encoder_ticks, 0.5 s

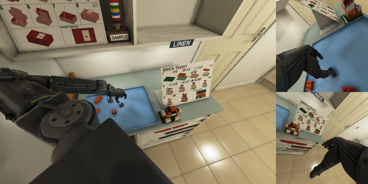R joints 5 98 27 142 100 -71 35, 351 -240 366, 0 0 -100, 92 39 0, 81, tips 13 -10 103, 18 89 104, 3 90 105, -11 90 102, -24 88 86. L joints 81 112 -116 131 50 -27 29, 316 404 84, 0 -1 -100, -99 14 0, 27, tips 13 -12 104, 13 -66 105, 6 -37 63, -8 -34 55, -18 -32 50. Torso joints 704. Base. Head 43 49. Camera 108 54 612, 48 45 -75, 68 -73 0
2107,3168,2359,3660,3191,1235,2447,81,13,-10,103,18,89,104,3,90,105,-11,90,102,-24,88,86,2972,3324,726,3533,2615,1736,2377,27,13,-12,104,13,-66,105,6,-37,63,-8,-34,55,-18,-32,50,704,0,0,2048,2536,2601

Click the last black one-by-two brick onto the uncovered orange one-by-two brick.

2108,3168,2359,3660,3191,1234,2448,81,13,-10,103,18,89,104,3,90,105,-11,90,102,-24,88,86,2992,3328,671,3507,2548,1757,2435,27,13,-11,104,13,-67,105,6,-37,62,-8,-33,55,-17,-32,50,704,0,0,2048,2535,2602
